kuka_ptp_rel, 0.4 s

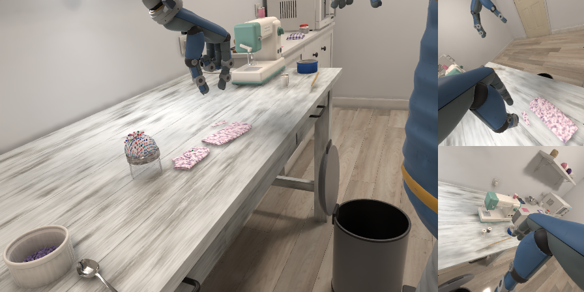R joints 139 5 10 97 -65 -12 62, 793 -224 1051, 0 0 -100, 100 0 0, 154, tips 26 -17 196, 37 167 198, 7 168 200, -22 168 194. L joints 114 28 22 76 10 -39 -97, 746 272 883, 0 -1 -100, -29 96 -1, 15, tips 27 -46 198, 28 -104 200, 11 -70 120, -19 -65 107. Torso joints 298. Camera -201 527 1113, 89 -24 -40, -30 -95 -10

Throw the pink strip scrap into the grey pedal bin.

R: PTP_REL {A1 -0.04, A2 0.00, A3 0.04, A4 -0.07, A5 0.03, A6 -0.08, A7 -0.03}
L: PTP_REL {A1 -6.03, A2 0.36, A3 2.14, A4 -2.29, A5 0.04, A6 2.18, A7 -2.78}
L: GRIP(15.5)
